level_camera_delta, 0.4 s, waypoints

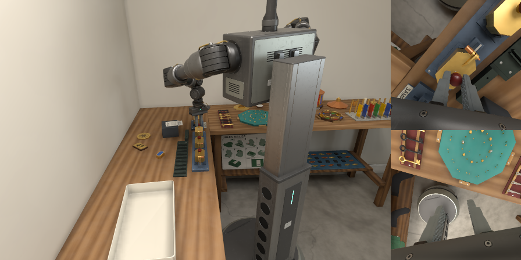R 400 479 1594, 0 100 0, 87 0 49, 40. L -6 663 1458, 0 100 0, -87 0 -50, 20. Base. Camera 762, -2 43 90, 100 4 0

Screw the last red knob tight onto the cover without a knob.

R500500500 L499510502500500500480 B500500499
